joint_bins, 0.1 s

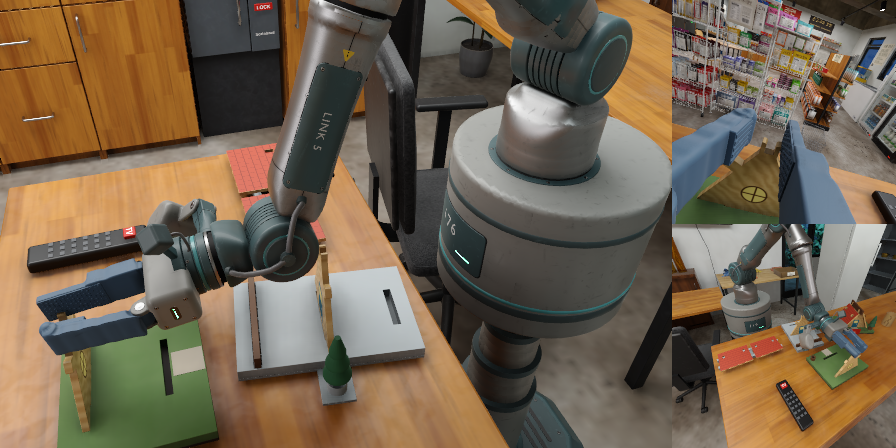R joints -21 47 110 -155 60 -11, 749 182 134, 99 -1 -16, -1 -100 2, 30. Torso joints 280. Base. Camera 601 693 608, -24 -74 -63, -95 30 0

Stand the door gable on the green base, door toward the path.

128 126 128 128 126 127 84 128 128 128 128
